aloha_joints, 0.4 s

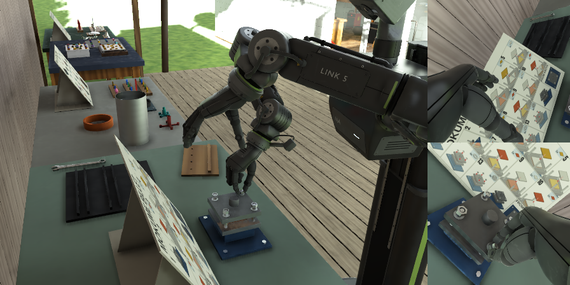R joints 108 4 -112 108 61 -63 96, 448 111 99, 0 0 -100, 94 35 0, 3, tips 11 28 105, 14 50 106, 6 38 63, -8 35 56, -18 34 51. L joints 131 61 -110 99 101 -68 18, 539 272 312, 0 0 -100, -94 34 0, 81, tips 13 10 103, 18 -89 104, 3 -90 105, -11 -90 102, -24 -88 86. Torso joints 687. Base. Camera 641 927 619, -13 -90 -42, -99 15 0
[2.294, 1.057, -1.927, 1.727, 1.755, -1.178, 0.319, 1.00, 0.013, 0.010, 0.103, 0.018, -0.089, 0.104, 0.003, -0.090, 0.105, -0.011, -0.090, 0.102, -0.024, -0.088, 0.086, 1.886, 0.070, -1.953, 1.883, 1.062, -1.107, 1.674, 0.03, 0.011, 0.028, 0.105, 0.014, 0.050, 0.106, 0.006, 0.038, 0.063, -0.008, 0.035, 0.056, -0.018, 0.034, 0.051, 0.687, 0.000, 0.000, 0.000]

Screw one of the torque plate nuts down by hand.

[2.293, 1.057, -1.927, 1.727, 1.756, -1.178, 0.319, 1.00, 0.013, 0.010, 0.103, 0.018, -0.089, 0.104, 0.003, -0.090, 0.105, -0.011, -0.090, 0.102, -0.024, -0.088, 0.086, 1.886, 0.070, -1.953, 1.883, 1.063, -1.107, 1.674, 0.12, 0.009, 0.024, 0.105, 0.018, 0.054, 0.106, 0.006, 0.037, 0.063, -0.008, 0.035, 0.056, -0.018, 0.034, 0.050, 0.687, 0.000, 0.000, 0.000]
